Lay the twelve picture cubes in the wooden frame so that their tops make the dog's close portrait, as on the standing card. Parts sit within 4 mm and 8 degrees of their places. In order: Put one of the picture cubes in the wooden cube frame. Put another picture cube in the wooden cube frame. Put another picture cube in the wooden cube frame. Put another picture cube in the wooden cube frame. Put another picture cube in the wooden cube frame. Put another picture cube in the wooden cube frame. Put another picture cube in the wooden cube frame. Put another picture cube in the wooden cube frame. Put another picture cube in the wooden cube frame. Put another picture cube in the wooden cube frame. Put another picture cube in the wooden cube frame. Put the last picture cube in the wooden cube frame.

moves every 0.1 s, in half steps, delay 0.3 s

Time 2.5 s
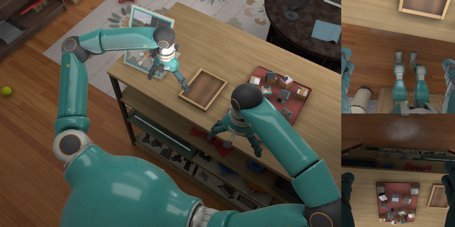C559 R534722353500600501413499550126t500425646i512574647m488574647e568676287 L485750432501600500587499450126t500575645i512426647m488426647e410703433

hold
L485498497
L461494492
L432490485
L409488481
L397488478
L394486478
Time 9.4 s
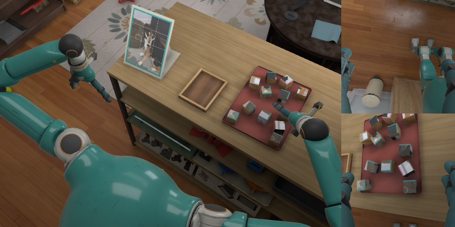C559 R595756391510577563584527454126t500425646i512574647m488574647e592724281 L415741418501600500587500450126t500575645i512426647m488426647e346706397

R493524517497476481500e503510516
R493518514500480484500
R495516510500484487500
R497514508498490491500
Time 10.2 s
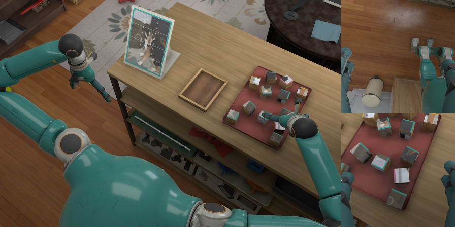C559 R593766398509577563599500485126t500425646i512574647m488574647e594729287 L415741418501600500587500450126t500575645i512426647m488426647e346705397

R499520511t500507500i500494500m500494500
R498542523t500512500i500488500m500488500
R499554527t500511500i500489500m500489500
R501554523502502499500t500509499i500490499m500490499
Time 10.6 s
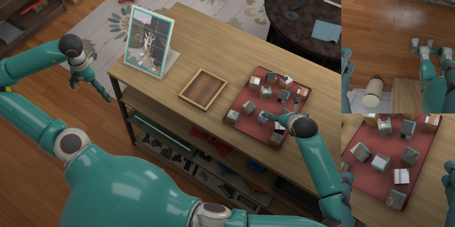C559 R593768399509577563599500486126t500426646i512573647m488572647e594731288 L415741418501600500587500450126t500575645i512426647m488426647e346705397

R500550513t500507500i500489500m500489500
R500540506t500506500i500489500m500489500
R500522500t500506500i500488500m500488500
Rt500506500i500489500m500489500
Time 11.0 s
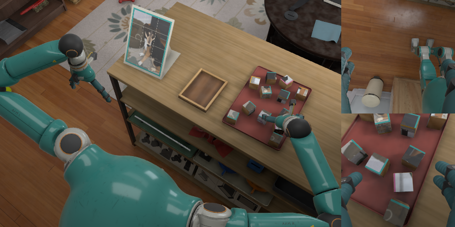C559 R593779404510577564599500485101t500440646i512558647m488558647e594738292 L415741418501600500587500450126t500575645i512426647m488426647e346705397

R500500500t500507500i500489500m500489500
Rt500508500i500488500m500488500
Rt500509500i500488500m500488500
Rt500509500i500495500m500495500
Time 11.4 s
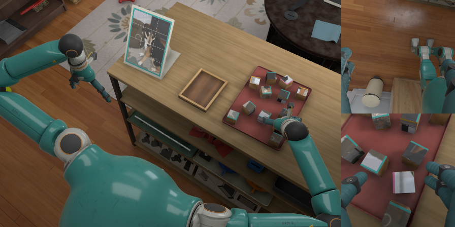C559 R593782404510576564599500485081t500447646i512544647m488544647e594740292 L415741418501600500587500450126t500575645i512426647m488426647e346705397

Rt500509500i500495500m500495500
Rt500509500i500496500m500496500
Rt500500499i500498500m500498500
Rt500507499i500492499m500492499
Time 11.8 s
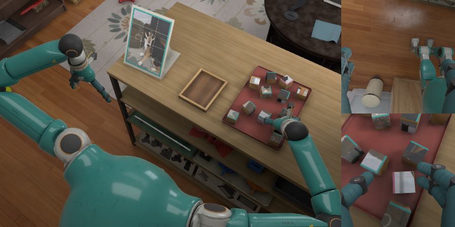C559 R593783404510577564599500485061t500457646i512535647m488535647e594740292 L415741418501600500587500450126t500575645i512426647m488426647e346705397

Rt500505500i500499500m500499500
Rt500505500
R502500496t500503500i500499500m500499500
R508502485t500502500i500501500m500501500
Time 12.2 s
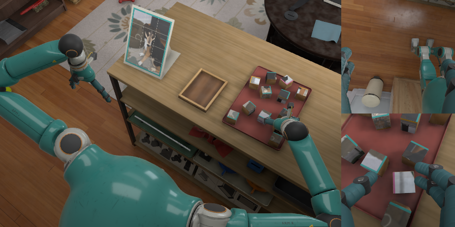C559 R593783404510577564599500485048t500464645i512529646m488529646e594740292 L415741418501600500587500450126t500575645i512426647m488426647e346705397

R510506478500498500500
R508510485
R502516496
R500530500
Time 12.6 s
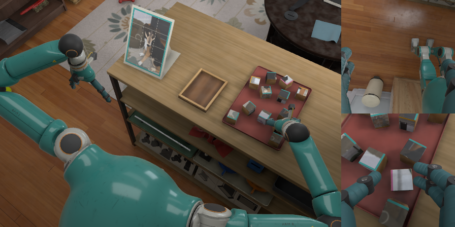C559 R594783401510577564599500485047t500467645i512530647m488530647e594738289 L415741418501600500587500450126t500575645i512426647m488426647e346705397

R498538501
R500538500
R500532500e500508503
R501522502
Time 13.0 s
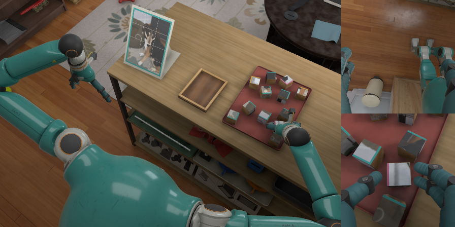C559 R594789400509577564599500486047t500467645i512531647m488531647e593741289 L415741418501600500587500450126t500575645i512426647m488426647e346705397

R501512502
R500506500
hold
hold
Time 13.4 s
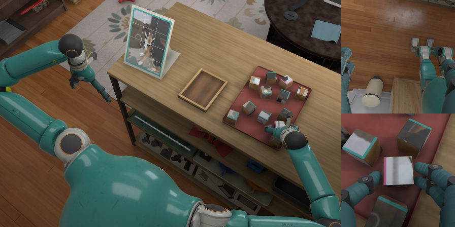C559 R594794400509577564599500486047t500467645i512531647m488531647e593742289 L415741418501600500587500450126t500575645i512426647m488426647e346705397

Rt500502500i500497500m500497500
Rt500510500i500495500m500495500
Rt500505500i500495500m500495500
Rt500505500i500495500m500495500
Ri500498500m500498500
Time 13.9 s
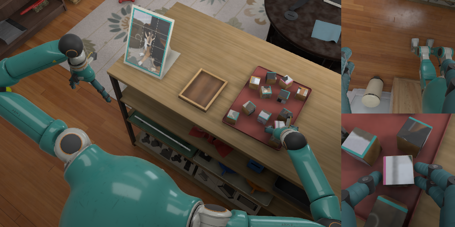C559 R594794400509577564599500486042t500470645i512529647m488529647e593742289 L415741418501600500587500450126t500575645i512426647m488426647e346705397

Rt500508498i500495499m500495499
Rt500514495i500491497m500491497
Rt500516495i500488497m500488497
Rt500516495i500487497m500487497
R500488500
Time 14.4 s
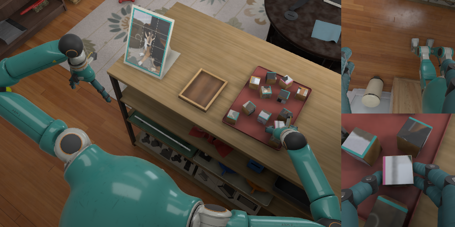C559 R594794400509577564599500486036t500474645i512527647m488527647e593742289 L415741418501600500587500450126t500575645i512426647m488426647e346705397

R500472500
R491450502496504511500
R480434504490508525500
R468442506482514537500
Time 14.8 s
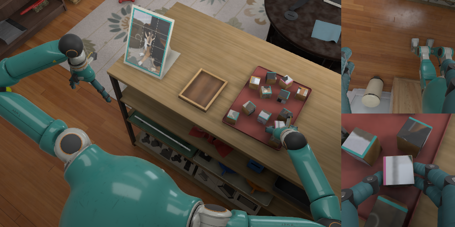C559 R594793400509576564599500486035t500475645i512526647m488526647e594741289 L415741418501600500587500450126t500575645i512426647m488426647e346705397

R458464510475518548500
R452478512471520552500
R452482512467520550500
R452486512464522547500
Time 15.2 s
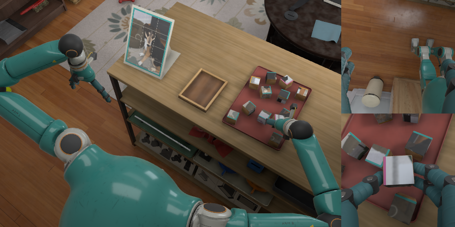C559 R589781401497583556595519477035t500475645i512526647m488526647e594739296 L415741418501600500587500450126t500575645i512426647m488426647e346705397

R452490512461522544500
R454492514459522541500
R454492514456524538500
R452492512454522535500
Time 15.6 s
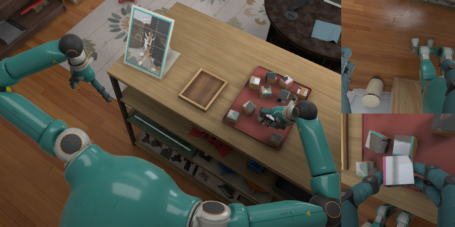C559 R576778404468588534574546450035t500475645i512526647m488526647e592741311 L415741418500600500587500450126t500575645i512426647m488426647e346705397

R452492512452522533500
R452494515450520530500
R452494515447518527500
R452494515444518524500
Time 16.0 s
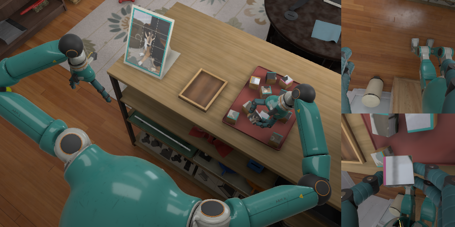C559 R566776406449585515552544427035t500475645i512526647m488526647e588742327 L415741418500600500587500450126t500575645i512426647m488426647e346705397

R452498512445516522500
R461500510453512516500e460490558
R472502508467508510500e470488542
R485500505483504504500
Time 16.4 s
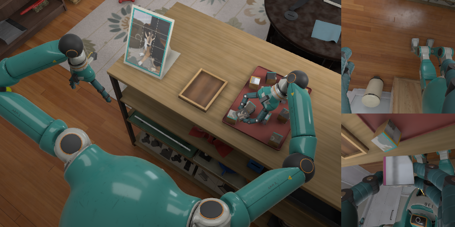C559 R555775409432573491533518407035t500475645i512526647m488526647e578742344 L415741418500600500587500450126t500575645i512426647m488426647e346705397

hold
R500502500499500498500
hold
R500500500500500500500
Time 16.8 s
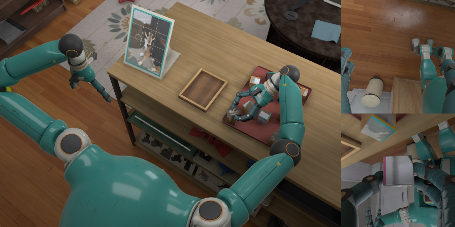C559 R550775410426565480527501404035t500475645i512526647m488526647e574740350 L415741418501600500587500450126t500575645i512426647m488426647e346705397

B502497506
B507490519
B513483534
B519477547
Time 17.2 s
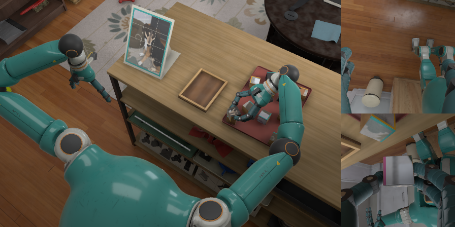C559 R550775410427565479527500404035t500475645i512526647m488526647e574740351 L415741418501600500587500450126t500575645i512426647m488426647e346705397

B523472555
B524470559
B523471559
B521474554
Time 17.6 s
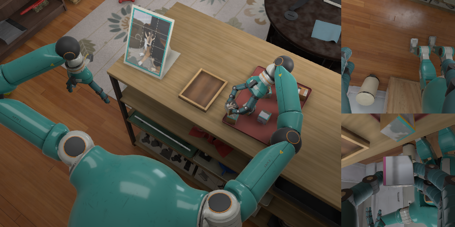C559 R547775422430565471538500408035t500475645i512526647m488526647e580740369 L413741415501600500592500460126t500575645i512426647m488426647e347705384

B518478545
B513484533
B507492518
B502496507
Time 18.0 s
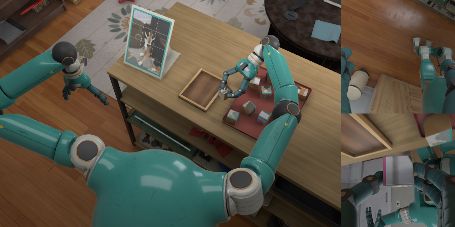C559 R542775440436565459554500416035t500475645i512526647m488526647e583740392 L411741409500600501597500477126t500575645i512426647m488426647e351705369

B501494510
B504487522
B507479534
B510473543
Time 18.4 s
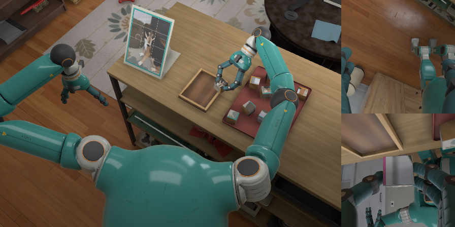C559 R539775446438565456558500418035t500475645i512526647m488526647e583740398 L410741408501600500598499482126t500575645i512426647m488426647e352705364

B511469549
B511468552
B511469551
B511471548
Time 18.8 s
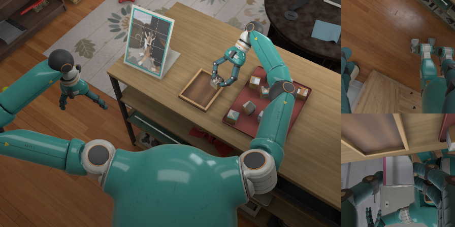C559 R535775453443565449567500425035t500475645i512526647m488526647e583740412 L410741401500600501600500493126t500575645i512426647m488426647e359705350

B510474542
B507479534
B505486523
B502494511
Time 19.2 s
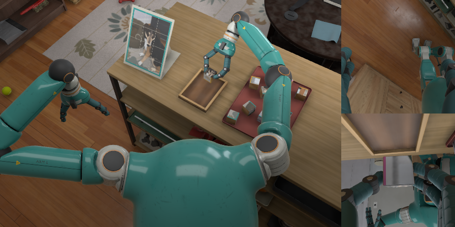C559 R528775462451565441577500436035t500475645i512526647m488526647e582740429 L413741392500600501600500508126t500575645i512426647m488426647e369705334

hold
hold
hold
hold
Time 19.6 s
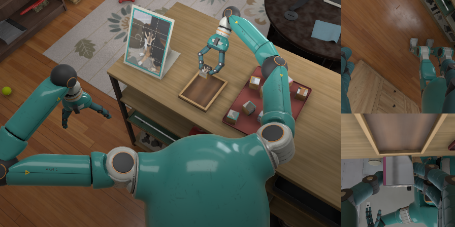C559 R525775466455565438581500441035t500475645i512526647m488526647e581740434 L414741389500600501599500514126t500575645i512426647m488426647e372705330

hold
hold
R505512490500502500500
R511526482499504498500
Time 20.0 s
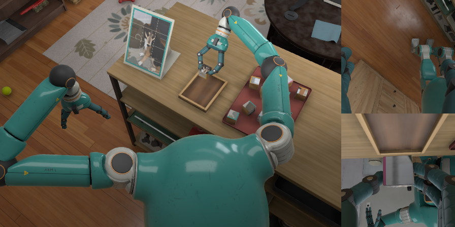C559 R524775466455565439581500441035t500475645i512526647m488526647e581740434 L413741389500600501599500514126t500575645i512426647m488426647e372705330

R509538489
R503544497
R498548501t500514496i500487496m500487496
R500550500
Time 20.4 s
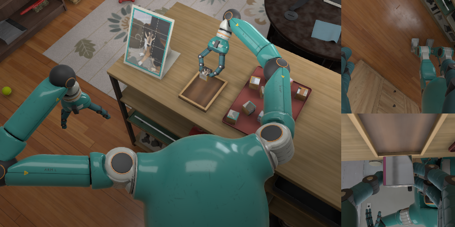C559 R526779463454565439580499440035t500475645i512526647m488526647e585743432 L414741389500600501599500514126t500575645i512426647m488426647e372705330

R500542500
R500534500
R498524501
R498516501
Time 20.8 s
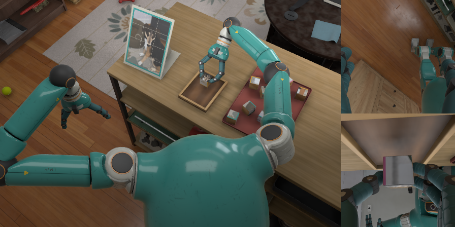C559 R526789463454565439580499440035t500474645i512526646m488526646e584748432 L413741389500600501599500514126t500575645i512426647m488426647e372705330

R500508500500502500500
hold
hold
hold
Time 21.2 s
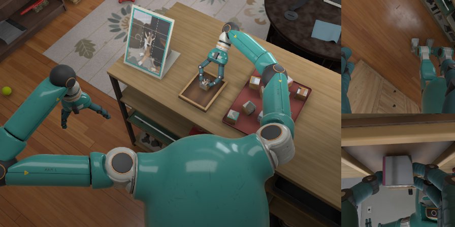C559 R526794463454565439579499439035t500474645i512526646m488526646e583750431 L413741389500600501599500514126t500575645i512426647m488426647e372705330

Rt500508498i500494498m500494498
Rt500499500i500499500m500499500
Rt500498500i500501500m500501500
Rt500497500i500503500m500503500
Rt500497500i500504500m500504500
Rt500497500i500504500m500504500
Rt500497500
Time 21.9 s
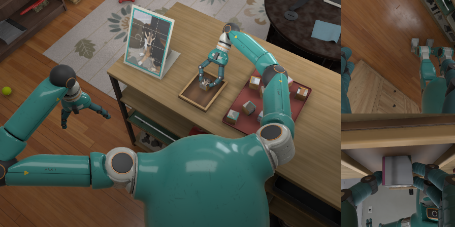C559 R526794463454565439579499439039t500471645i512527647m488527647e583750431 L413741389500600501599500514126t500575645i512426647m488426647e372705330

hold
R500496500
R500486500
R500474500
R500466500
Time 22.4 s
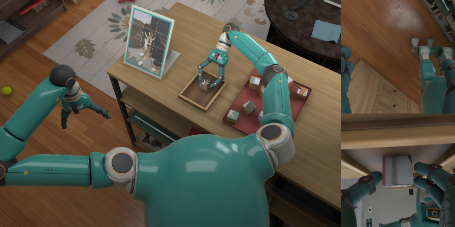C559 R526794463454565439579499439046t500468645i512531647m488531647e583750431 L413741389500600501599500514126t500575645i512426647m488426647e372705330

R514466498504492502500
R539470493511482501500
R568476486518470500500e546466492
R592482481526458499500e560446490
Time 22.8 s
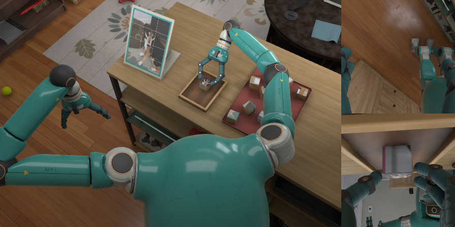C559 R526788463454565439580500439047t500468645i512531647m488531647e585747432 L413741389500600501599500514126t500575645i512426647m488426647e372705330

R604486479527450501500e565436483
R608488478524446500500e563432475
R608488478521444500500e557438472
R608488478518444500500e553448470
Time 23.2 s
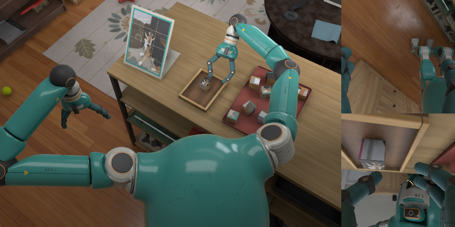C559 R546783459473576441594509468047t500468645i512531647m488531647e597736429 L413741389500600501599500514126t500575645i512426647m488426647e372706330

R609492480516442497500e549454468
R609492480513442497500e548454464
R608496478509442495500
R606498479508442493500
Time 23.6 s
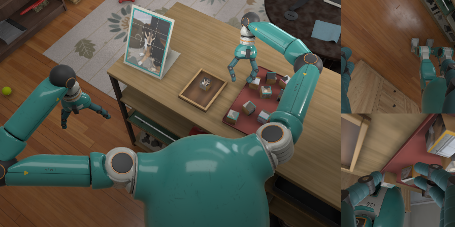C559 R571781454498585448599509512047t500468645i512531647m488531647e610724422 L413741389500600501599500514126t500575645i512426647m488426647e372705330

R606500479505440493500
R608502478501440492500
R607506476499442490500
R605510478495442488500
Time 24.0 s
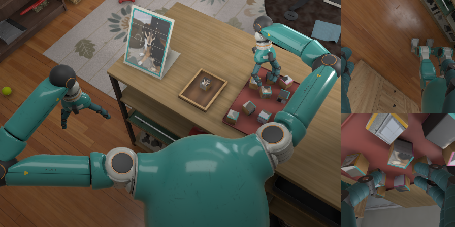C559 R595780450523588458584504554047t500468645i512531647m488531647e621719412 L413741389500600501599500514126t500575645i512426647m488426647e372705330

R592510481494450490500
R568510486495462491500
R540508492496476493500
R517502496
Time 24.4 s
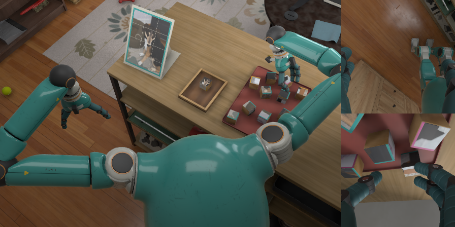C559 R616781445544584469558500582047t500468645i512531647m488531647e630717401 L413741389500600501599500514126t500575645i512426647m488426647e372706330

hold
hold
hold
R497514503500504500500
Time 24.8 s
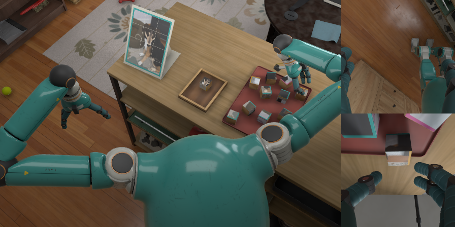C559 R624782443551582474545500589047t500468645i512531647m488531647e632716398 L413741389500600501599500514126t500575645i512426647m488426647e372705330

R497530505500506500500
R498538504
R500538500500502500500e494506511
R500532497
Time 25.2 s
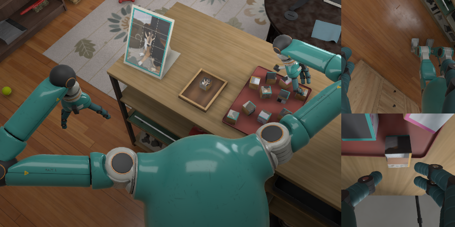C559 R624786444551582473547500588047t500468645i512531647m488531647e631718399 L413741389500600501599500514126t500575645i512426647m488426647e372705330

R500522500
R500512500
hold
hold
